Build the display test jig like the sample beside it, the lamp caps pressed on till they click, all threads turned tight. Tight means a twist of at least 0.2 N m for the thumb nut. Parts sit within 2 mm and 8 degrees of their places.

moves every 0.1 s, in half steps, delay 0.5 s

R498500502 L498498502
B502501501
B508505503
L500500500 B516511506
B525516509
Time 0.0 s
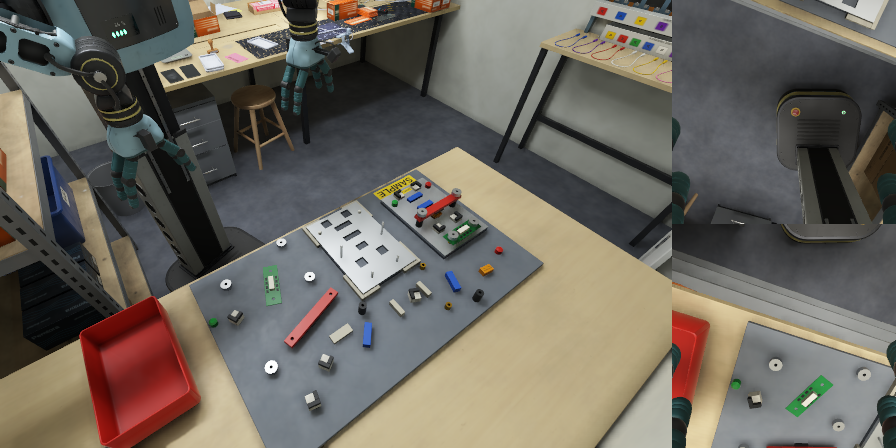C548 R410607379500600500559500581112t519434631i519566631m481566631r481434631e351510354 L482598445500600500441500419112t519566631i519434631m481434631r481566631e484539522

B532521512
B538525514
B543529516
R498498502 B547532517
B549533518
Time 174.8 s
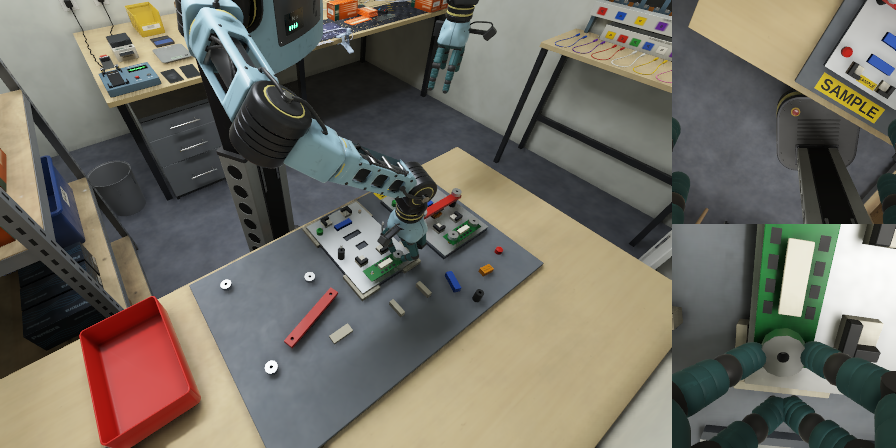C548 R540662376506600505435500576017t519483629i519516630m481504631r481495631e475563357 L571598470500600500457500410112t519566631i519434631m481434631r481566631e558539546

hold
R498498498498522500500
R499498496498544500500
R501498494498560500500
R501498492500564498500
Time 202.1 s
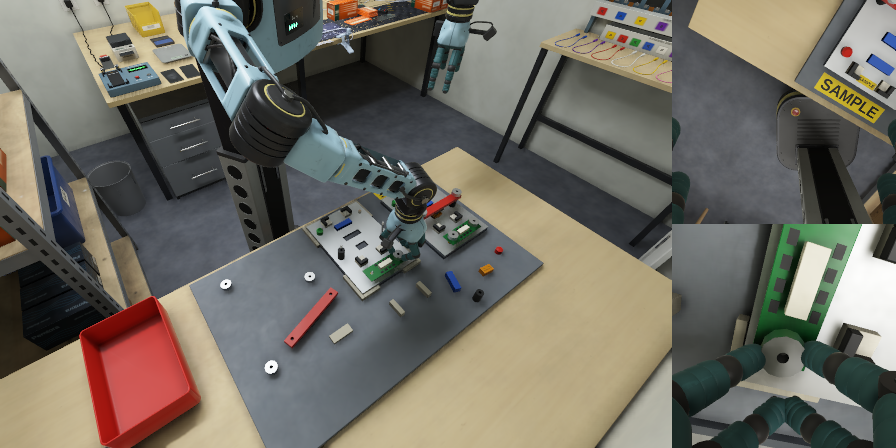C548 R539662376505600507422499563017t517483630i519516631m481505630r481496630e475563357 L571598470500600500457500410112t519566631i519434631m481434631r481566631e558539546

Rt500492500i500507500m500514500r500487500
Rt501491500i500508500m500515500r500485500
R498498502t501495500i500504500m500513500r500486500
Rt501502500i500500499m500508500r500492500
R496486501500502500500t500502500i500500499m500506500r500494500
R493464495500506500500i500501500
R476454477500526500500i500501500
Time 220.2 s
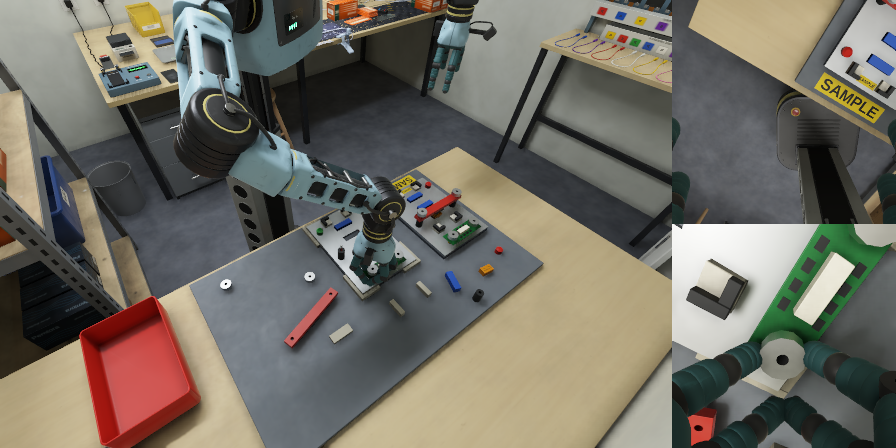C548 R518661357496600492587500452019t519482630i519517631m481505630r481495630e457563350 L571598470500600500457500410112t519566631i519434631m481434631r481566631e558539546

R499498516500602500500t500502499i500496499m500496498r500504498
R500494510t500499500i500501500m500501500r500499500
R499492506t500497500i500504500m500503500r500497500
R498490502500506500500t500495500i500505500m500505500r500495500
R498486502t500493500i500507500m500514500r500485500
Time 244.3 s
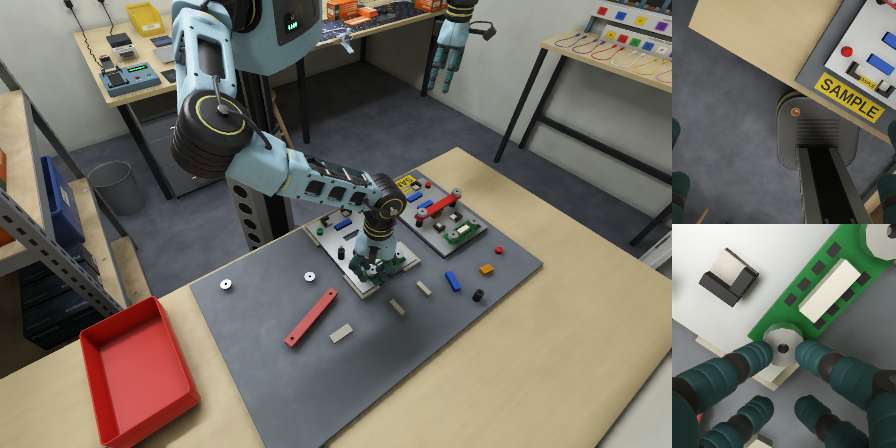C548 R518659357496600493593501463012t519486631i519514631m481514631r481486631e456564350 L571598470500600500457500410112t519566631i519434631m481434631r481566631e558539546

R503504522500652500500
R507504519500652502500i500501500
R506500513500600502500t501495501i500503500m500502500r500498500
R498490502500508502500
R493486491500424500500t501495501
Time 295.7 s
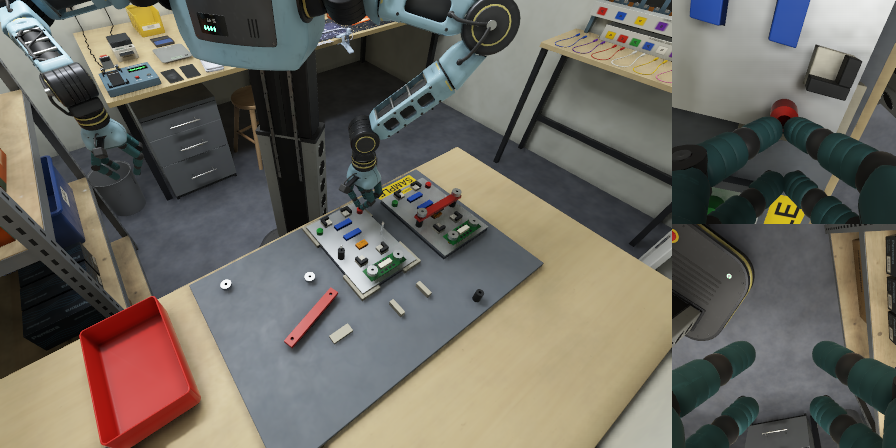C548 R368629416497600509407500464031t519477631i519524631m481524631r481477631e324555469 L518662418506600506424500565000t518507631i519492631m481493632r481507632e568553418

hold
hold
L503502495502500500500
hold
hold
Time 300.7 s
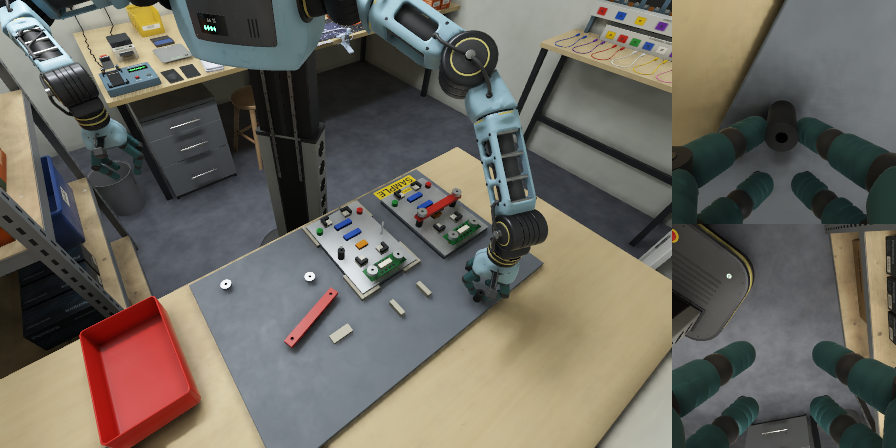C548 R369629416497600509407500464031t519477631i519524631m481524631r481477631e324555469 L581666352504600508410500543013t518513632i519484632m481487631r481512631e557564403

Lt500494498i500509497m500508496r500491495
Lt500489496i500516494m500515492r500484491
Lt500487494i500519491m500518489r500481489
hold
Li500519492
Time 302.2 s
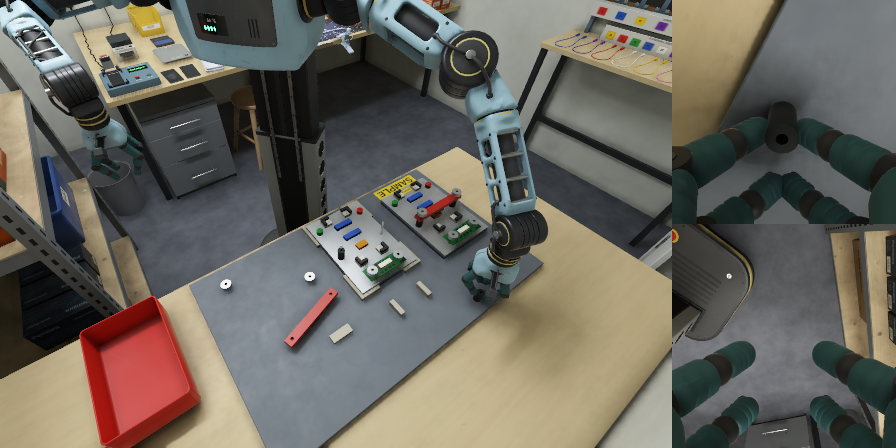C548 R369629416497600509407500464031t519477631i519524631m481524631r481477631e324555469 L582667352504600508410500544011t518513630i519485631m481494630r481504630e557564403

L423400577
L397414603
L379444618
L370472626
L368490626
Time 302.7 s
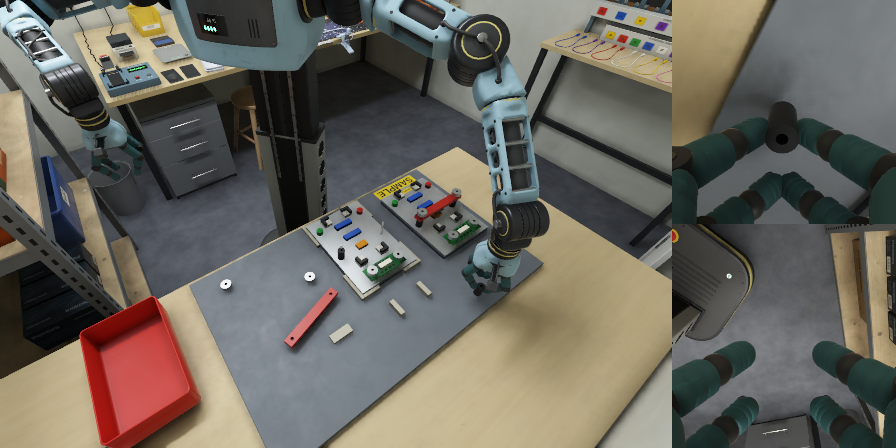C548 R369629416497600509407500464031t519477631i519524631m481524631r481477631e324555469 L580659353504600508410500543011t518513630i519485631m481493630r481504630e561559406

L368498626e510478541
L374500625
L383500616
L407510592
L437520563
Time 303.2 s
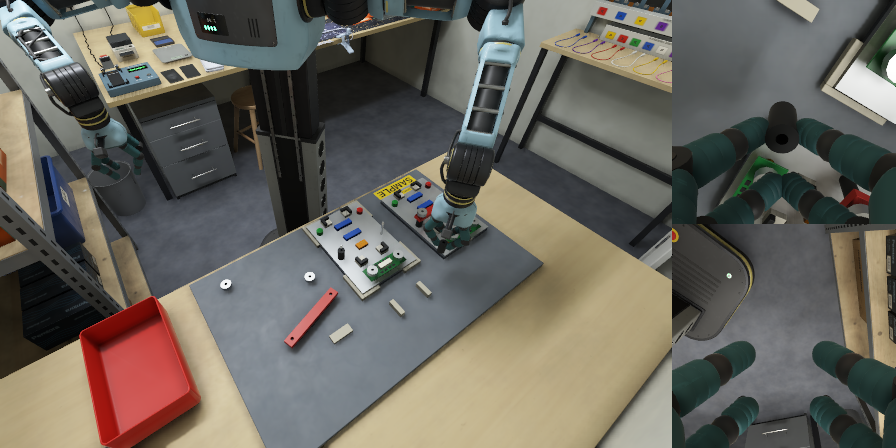C548 R369629416497600509407500464031t519477631i519524631m481524631r481477631e324555469 L557646374505600507410502544011t518512630i519485631m481493630r481504630e571542425

L467520534
hold
L495504507
hold
hold
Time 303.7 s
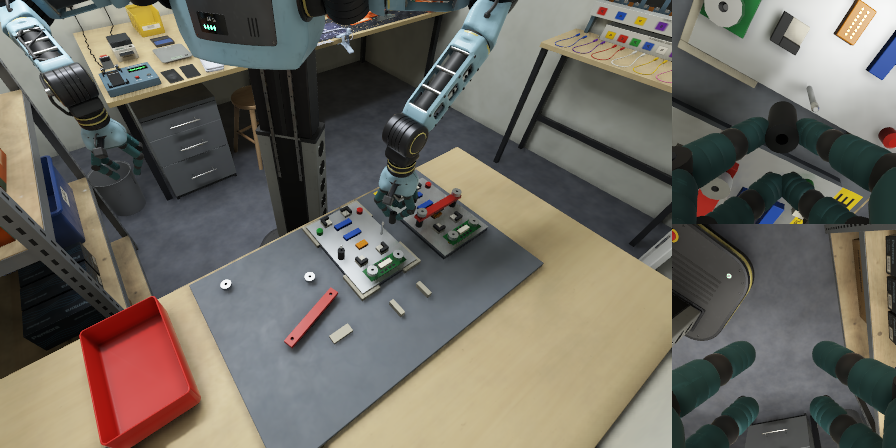C548 R368629416497600509407500464031t519477631i519524631m481524631r481477631e324555469 L533647396505600507410501543011t518512630i519485631m481493630r481504630e572539430

hold
hold
hold
hold
hold
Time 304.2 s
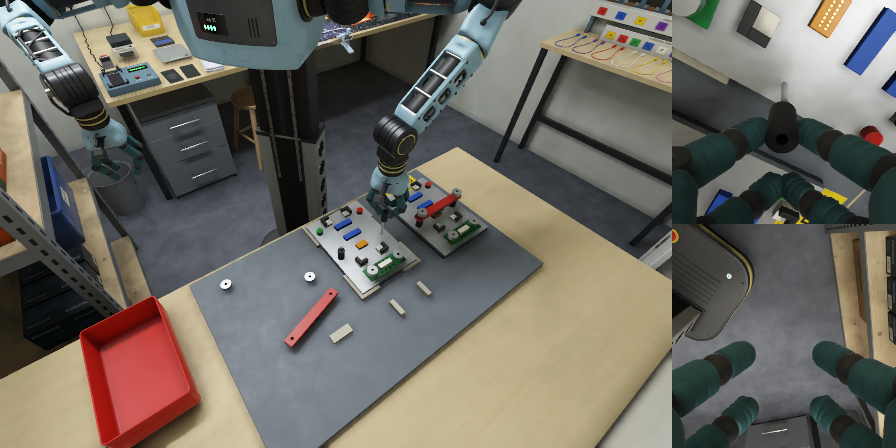C548 R369629416497600509407500464031t519477631i519524631m481524631r481477631e324555469 L530649399504600508410500543011t518512630i519485631m481493630r481504630e572541428

L502500502
hold
hold
L500500502
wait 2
L498500500
L496500499500500498500
L496502499
L496504501
L498506502
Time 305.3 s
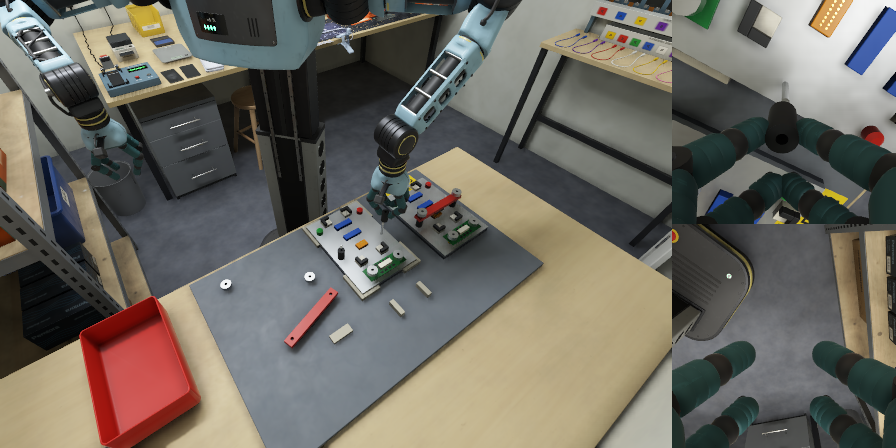C548 R368629416497600509407500464031t519477631i519524631m481524631r481477631e324555469 L531649399504600508410500543011t518512630i519485631m481493630r481504630e572541428

L500508502
L500510502
L500512502
L500516502
L500522502
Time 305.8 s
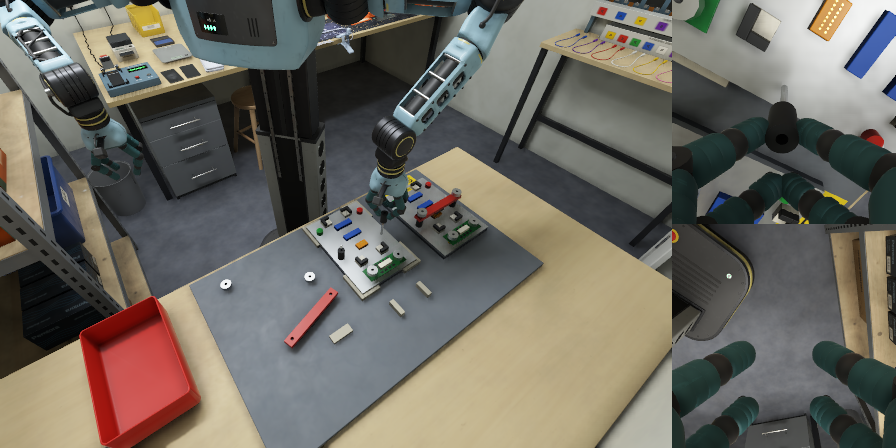C548 R368629416497600509407500464031t519477631i519524631m481524631r481477631e324555469 L530650399505600508410501543011t518512630i519485631m481493630r481504630e572542427

L500532502
L498540502
R500500502 L500542502
L500538502
L500530502
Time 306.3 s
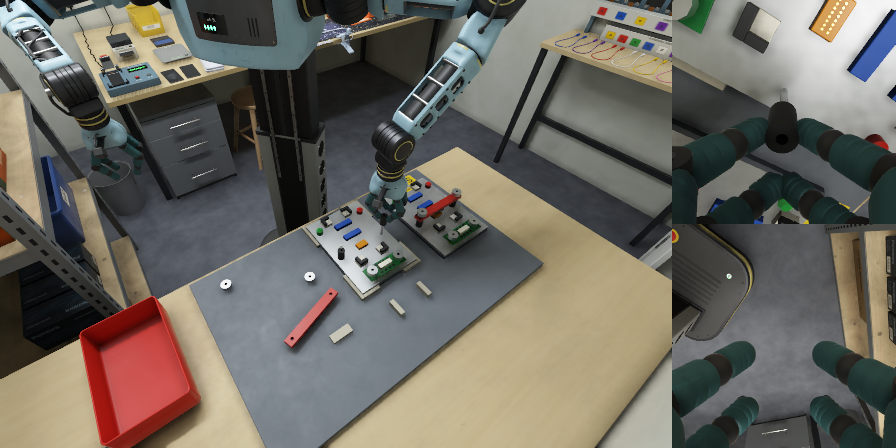C548 R368629416497600509407500464031t519477631i519524631m481524631r481477631e324555469 L530653399505600508410501543011t518512630i519485631m481493630r481504630e571543426

L500520502
hold
L500506502
hold
hold
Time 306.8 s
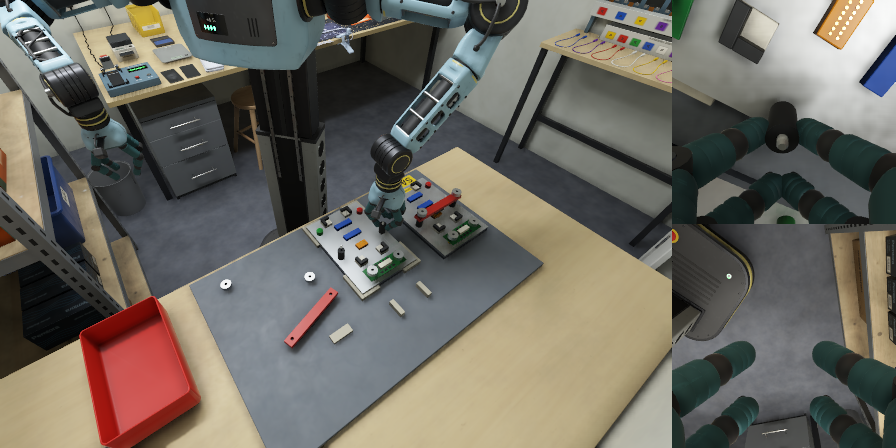C548 R369629416497600509407500464031t519477631i519524631m481524631r481477631e324555469 L530661398505600508410501543011t518513630i519485631m481493630r481504630e570548421

hold
Lt500494498i500510497m500509496r500490496
L500498502t500501500i500501500m500501500r500501500
Lt500502500i500498500m500498500r500502500
Lt500504500i500496500m500496500r500504500
Lt500507500i500492500m500489500r500512500
Lt500508500i500492500r500513500
Lt500503500i500497500m500491500
L498498502i500502500m500495500
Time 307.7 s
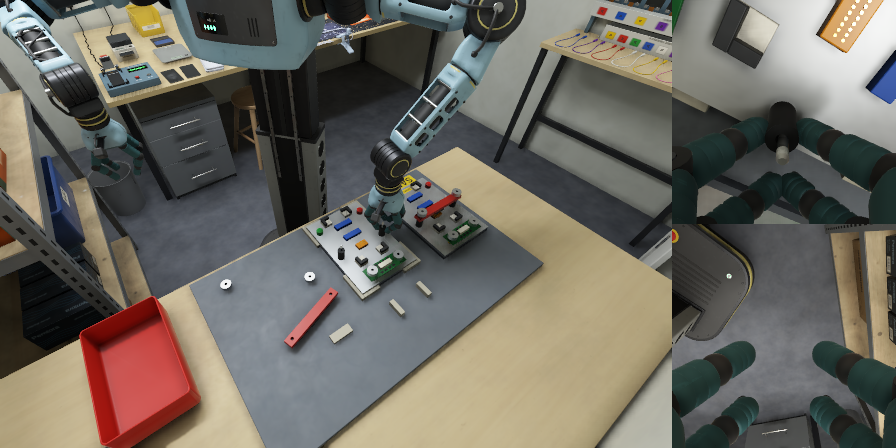C548 R368629416497600509407500464031t519477631i519524631m481524631r481477631e324555469 L530663399505600508410501543013t518514631i519484631m481493631r481505631e569549420

L498488500i500503500
L498472498
L485450482500502500500t500503500i500497500m500496500r500504500
L465430457498504502500i500497500
L439432425496508503500
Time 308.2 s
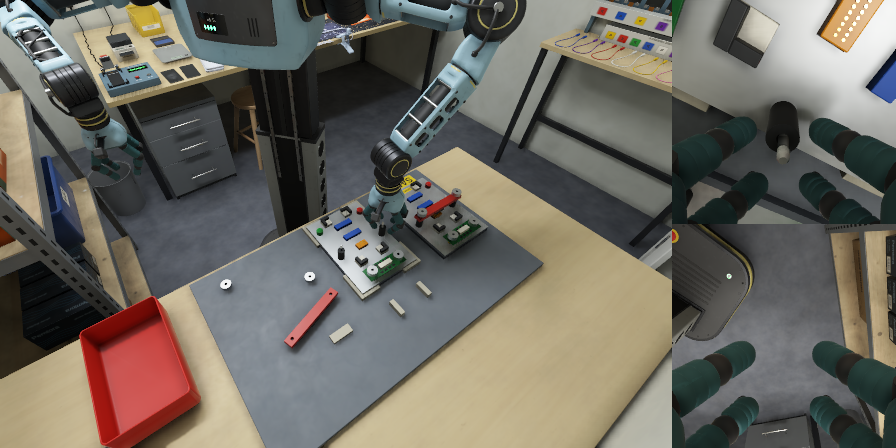C548 R369629416497600509407500464031t519477631i519524631m481524631r481477631e324555469 L530663399505600508410501543028t518521631i519477631m481482631r481518631e569549420

L417452396496512503500
L401476374496514503500
L392492365496514503500
L389498362494514503500e422552393
L389498364495514505500e411546397
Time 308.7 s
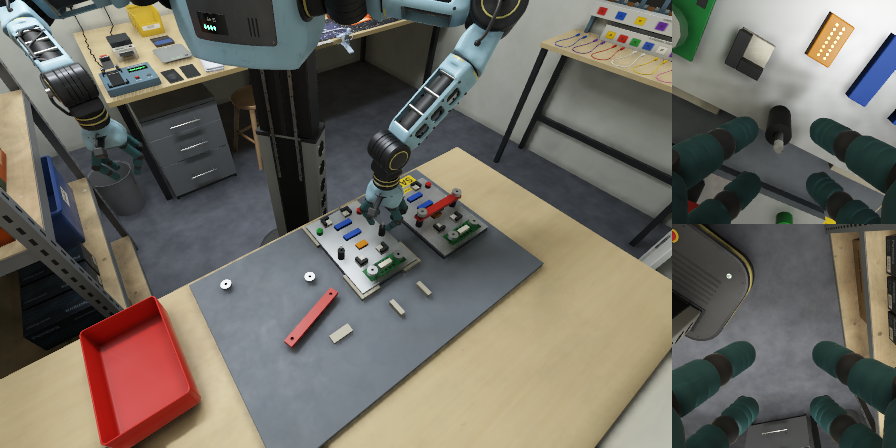C548 R369629416497600509407500464031t519477631i519524631m481524631r481477631e324555469 L527654394504600507411501545029t518522631i519477631m481478631r481522631e570547421

L389496364493514505500
L389498364493514505500
L399516376492512503500
L417544396494510503500
L442558428494508503500
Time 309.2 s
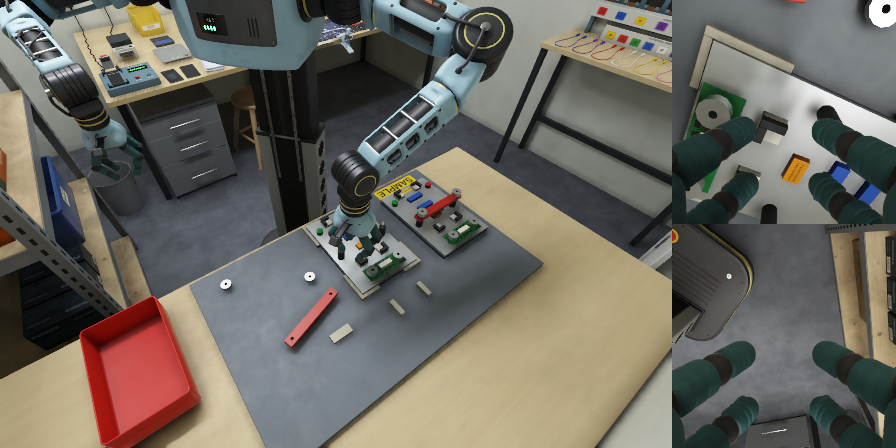C548 R369629416497600509407500464031t519477631i519524631m481524631r481477631e324555469 L507650367503600505415500553030t518523631i519477631m481477631r481523631e561556405

L469552460
L490534485
hold
hold
hold
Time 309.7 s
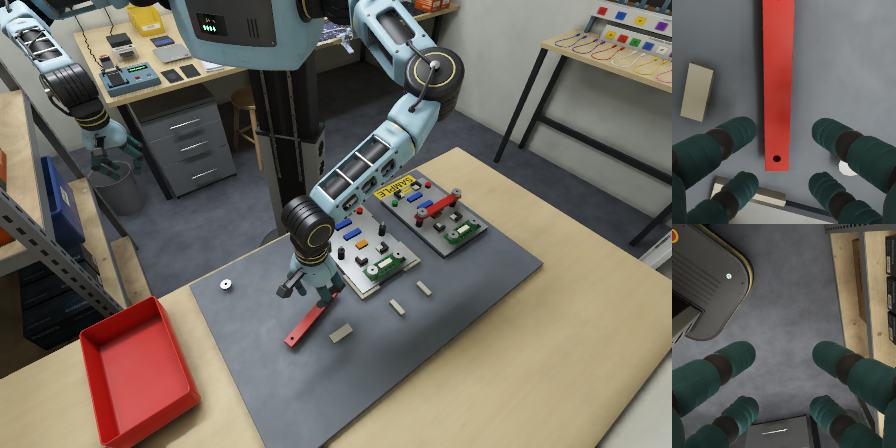C548 R368629416497600509407500464031t519477631i519524631m481524631r481477631e324555469 L486654340501600502420499560030t518523631i519477631m481477631r481523631e539565387

hold
hold
hold
L504512501
L506524499
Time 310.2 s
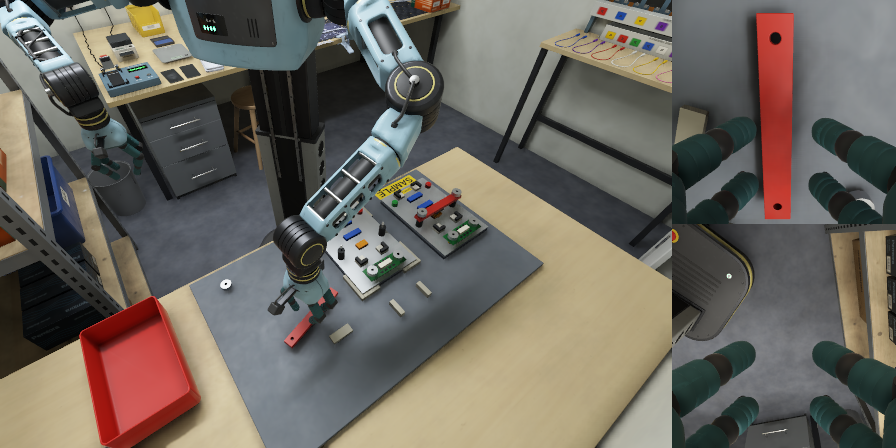C548 R368629416497600508407500464031t519477631i519524631m481524631r481477631e324555469 L484660337500600500421500562030t518523631i519477631m481477631r481523631e532569384

L506536497
L506540497t500496500i500505500m500504500r500495500
L504536499
L502526502i500505500m500504500r500495500
L501516504t500496500i500505500m500504500r500495500
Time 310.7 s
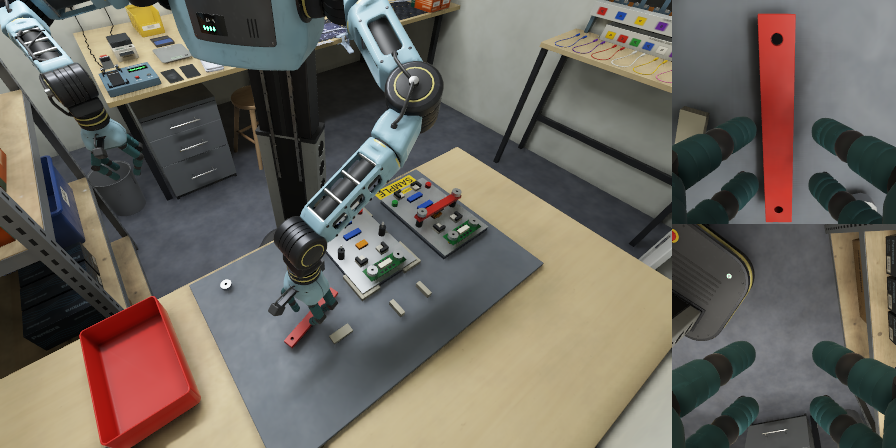C548 R368629416497600509407500464031t519477631i519524631m481524631r481477631e324555469 L484661336500600500421500562030t518523631i519477631m481477631r481523631e532569385

L500506502t500496500i500505500m500504500r500495500
Li500502500m500504500r500495500
Lt500498500i500505499m500504499r500496499
Lt500493497i500514494m500513495r500487494
Lt500487494i500523489m500522490r500479489
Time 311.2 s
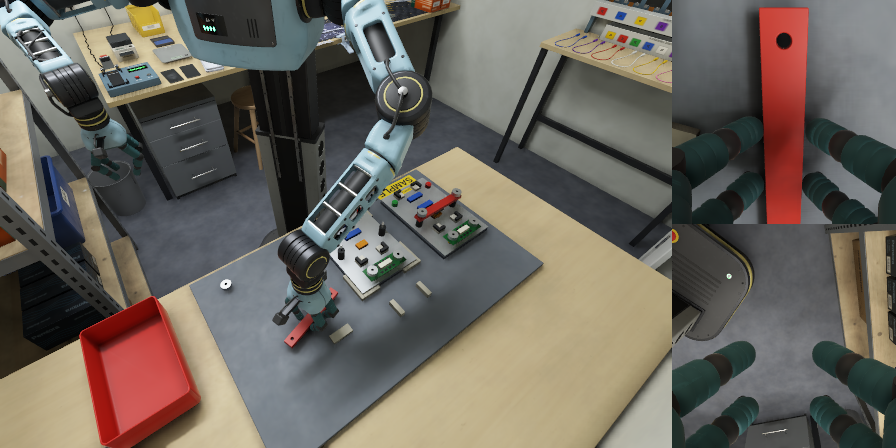C548 R368629416497600509407500464031t519477631i519524631m481524631r481477631e324555469 L485668336500600500421500562022t518519631i519481631m481480631r481519631e528573385

Lt500485493i500525488m500524489r500477488
Li500523489r500477489
Lr500478490
Lt500487495
L502490502
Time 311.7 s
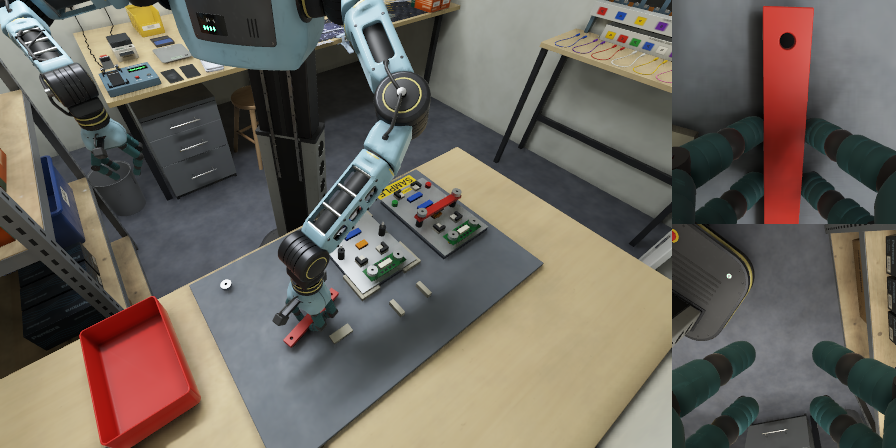C548 R368629416497600509407500464031t519477631i519524631m481524631r481477631e324555469 L485669336500600500421500562017t518517631i519483631m481482631r481516631e528573385

L503474504
L511446519500502500500
L527414542500506500500
L551408579500514500500
L572424612500520500500
L589454638502526500500
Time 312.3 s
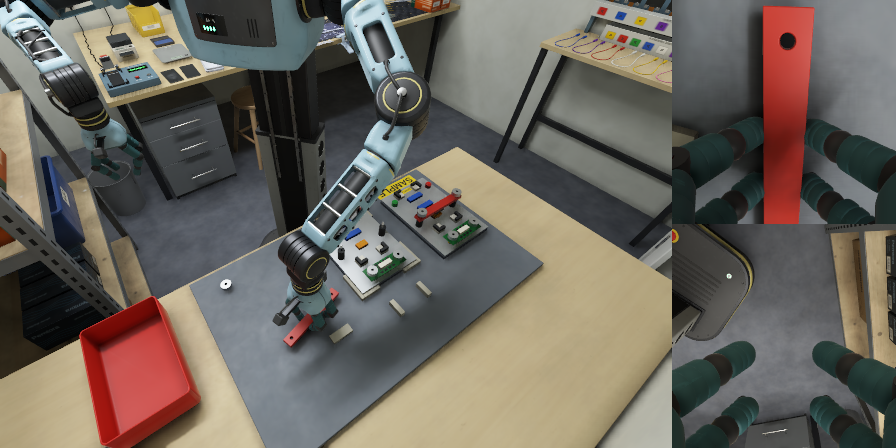C548 R368629416497600509407500464031t519477631i519524631m481524631r481477631e324555469 L485668336500600500421500562016t518516630i519484631m481483630r481515630e528573385

L594478649502528500500
L595490653502528500500
L593496651504528499500
L580502633504524499500
L561514606504520499500
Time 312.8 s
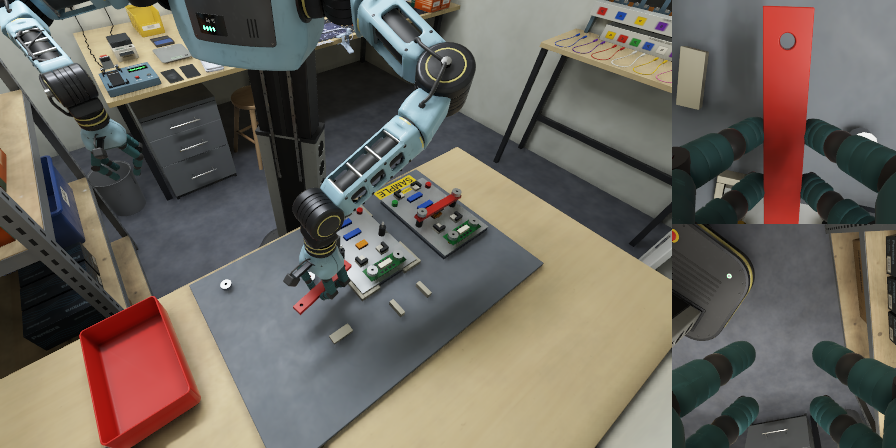C548 R368629416497600509407500464031t519477631i519524631m481524631r481477631e324555469 L493653349500600499427501568016t518516630i519484631m481483630r481515630e544564390

L541518568
L522516537
hold
hold
hold
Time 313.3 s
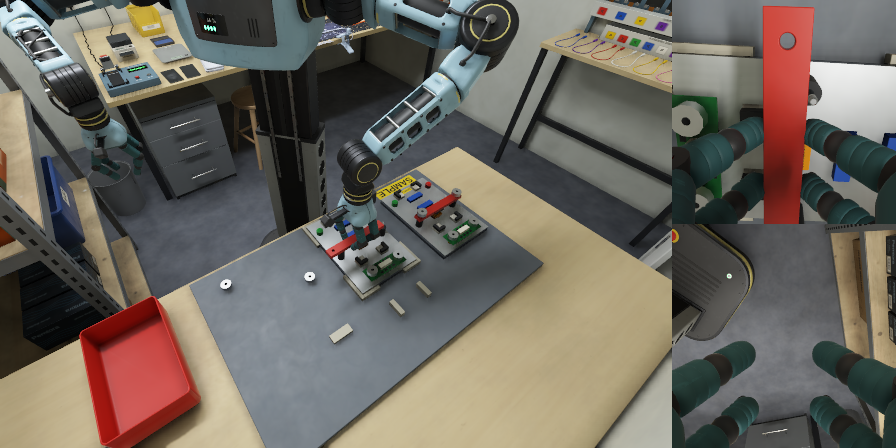C548 R369629416497600509407500464031t519477631i519524631m481524631r481477631e324555469 L511652379500600499441501581016t518516630i519484631m481483630r481515630e564554410

hold
L499502504498498498500
L498504502498496498500
L498508502498496498500
L500508502
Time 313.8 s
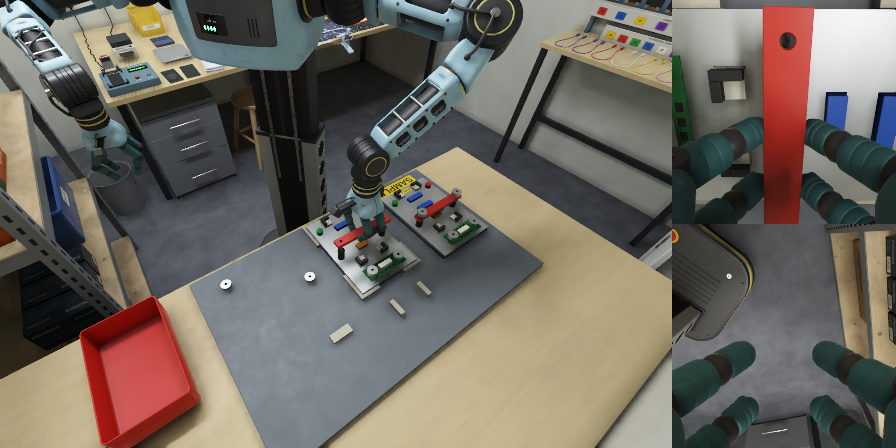C548 R368629416497600509407500464031t519477631i519524631m481524631r481477631e324555469 L515654385500600500444500583016t518516630i519484631m481483630r481515630e567552414

L500510502
L500510502
L500516502
L500520502
L500518502
L500514502
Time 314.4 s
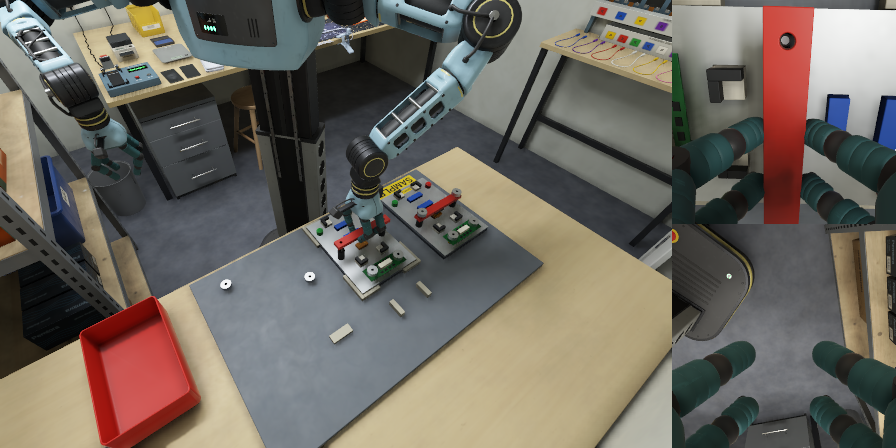C548 R368629416497600509407500464031t519477631i519524631m481524631r481477631e324555469 L514656385501600499442501582016t518516630i519484631m481483630r481515630e566553414

L500508502
L500504502
L500502502
hold
hold
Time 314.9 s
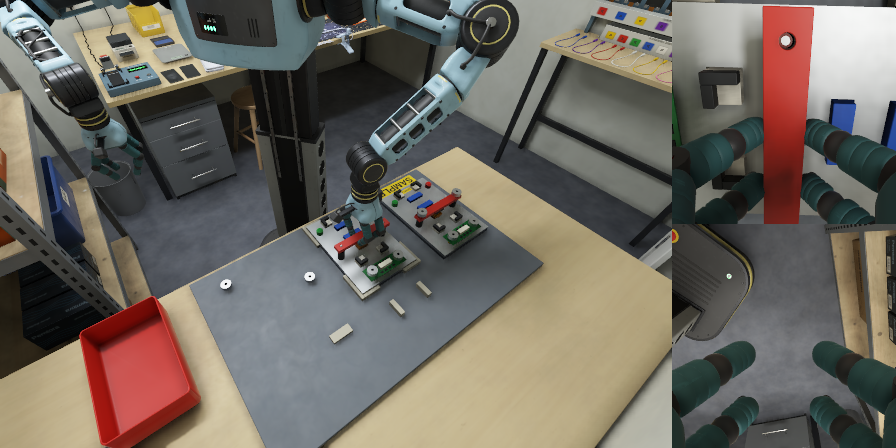C548 R369629416497600509407500464031t519477631i519524631m481524631r481477631e324555469 L515659385501600499442501582016t518516630i519484631m481483630r481515630e565555412

Lt500493498i500512496m500512496r500489496
L500500502t500501500i500501500m500501500r500501500
Lt500502500i500498500m500498500r500502500
Lt500503500i500497500m500497500r500503500
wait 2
L500498502i500498500m500499500r500502500
Lt500501500i500498500m500499500r500502500
L498486500500498500500t500502501i500498500m500499500r500502500
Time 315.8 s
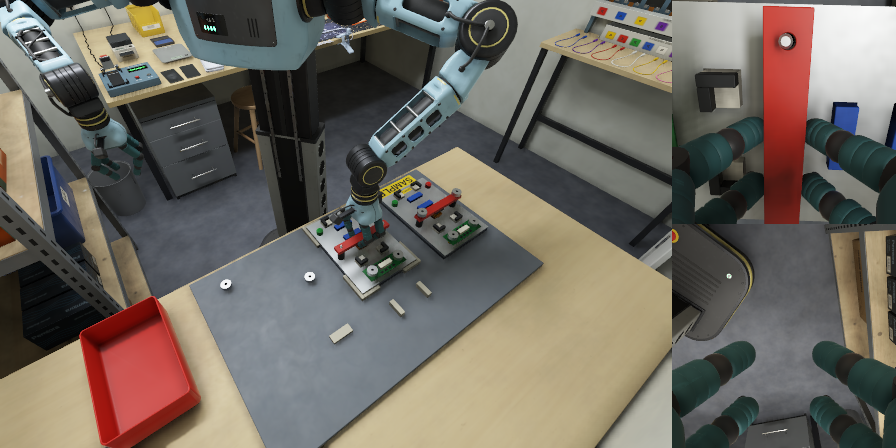C548 R368629416497600509407500464031t519477631i519524631m481524631r481477631e324555469 L515660385501600499442501582020t518518630i519482631m481481631r481518631e565555412

L494464499500496500500m500499500r500502500
L476448490502478500500t500505501i500495500m500495500r500505500
L448444476504452497500
L412454457506422497500e460522439
L381472442507398495500
L368498432508386497500
L368526432508386497500
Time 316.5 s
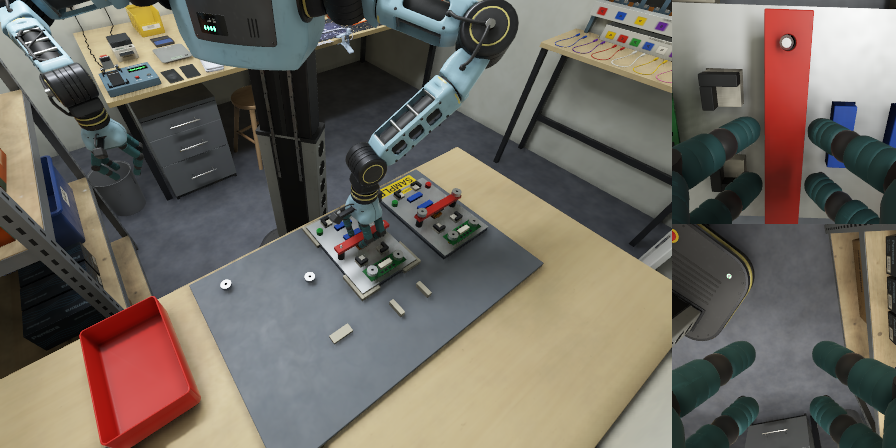C548 R368629416497600509407500464031t519477631i519524631m481524631r481477631e324555469 L514658385501600499442501581026t518521631i519479631m481479631r481521631e566554413

L390546444506404499500
L426558465504434499500
L461552482500464502500
L485534494
hold
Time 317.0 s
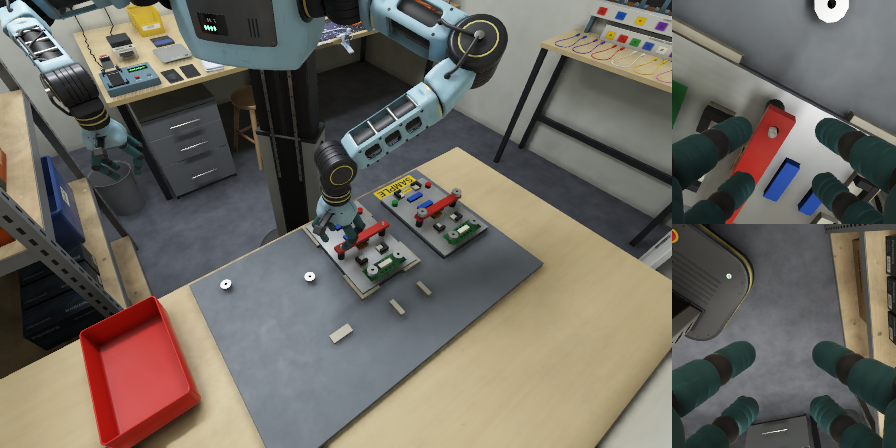C548 R368629416497600509407500464031t519477631i519524631m481524631r481477631e324555469 L497651376502600505408500539035t518525631i519474631m481474631r481525631e557559400

hold
hold
hold
hold
L502512502
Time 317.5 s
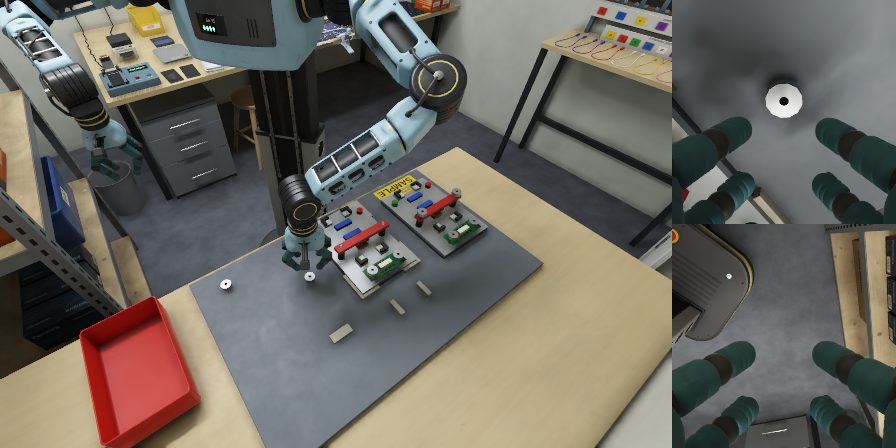C548 R368629416497600508407500464031t519477631i519524631m481524631r481477631e324555469 L481660367500600509400500493035t518525631i519474631m481474631r481525631e543569391

L502524500
L502536500
L502540500t500495500i500505500m500505500r500496500
L500536500
L502528502t500494500i500505500r500496500
Lt500494500i500505500m500505500r500496500
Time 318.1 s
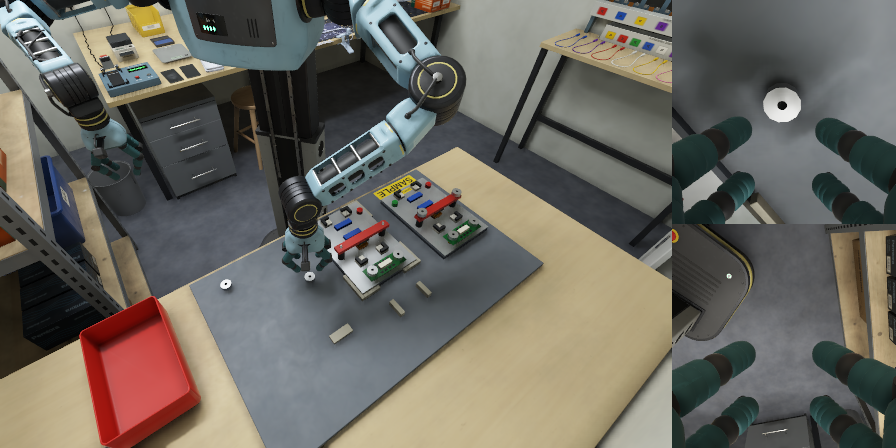C548 R368629416497600509407500464031t519477631i519524631m481524631r481477631e324555469 L481662367499600508400500493035t518525631i519474631m481474631r481525631e542570391

Lt500494500i500505500m500505500r500496500
Lt500497500i500505500r500496500
Lt500500499i500500499m500504500r500496500
Li500500499m500504500r500496500
Lm500504500r500496500
